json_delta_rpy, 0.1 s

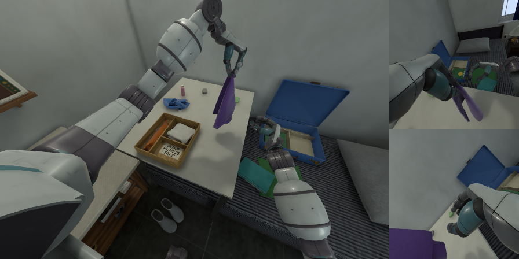R 778 -100 173, 58 80 -14, 81 -59 1, 35, tips 21 30 153, 30 85 154, 6 85 155. L 801 90 404, -19 -13 -97, -56 83 0, 0, tips 21 -47 154, 31 -63 155, 7 -61 154. Base. Head 22 49. Camera 173 30 689, 61 25 -75, 37 -93 0

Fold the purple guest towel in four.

{"left": {"position": {"x": -0.3, "y": -1.1, "z": 0.0}, "rotation": {"roll": -0.1, "pitch": 0.1, "yaw": -3.7}}}
